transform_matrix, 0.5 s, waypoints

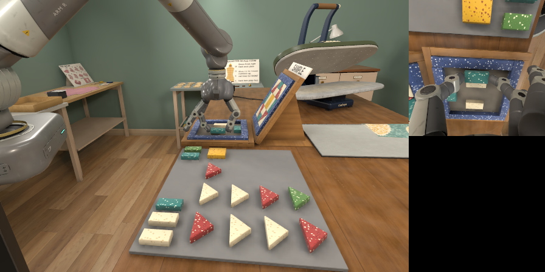R 647 166 57, 0 0 -100, -91 42 0, 52, tips 0 -39 176, 30 112 167, 0 36 178, -30 111 167. Base. Camera 365 -609 340, 26 89 -36, 95 -30 -4
matrix: -0.416 -0.909 0.000 0.647 -0.909 0.416 -0.002 0.166 0.002 -0.001 -1.000 0.057; gripper: 0.052; thumb: 0.000 -0.039 0.176; index: 0.030 0.112 0.167; middle: 0.000 0.036 0.178; ring: -0.030 0.111 0.167
base: 0.000 0.000 0.000

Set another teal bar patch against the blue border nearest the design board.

matrix: -0.411 -0.912 -0.005 0.646 -0.912 0.411 0.001 0.166 0.001 0.005 -1.000 0.054; gripper: 0.037; thumb: 0.000 -0.036 0.176; middle: 0.000 0.033 0.177
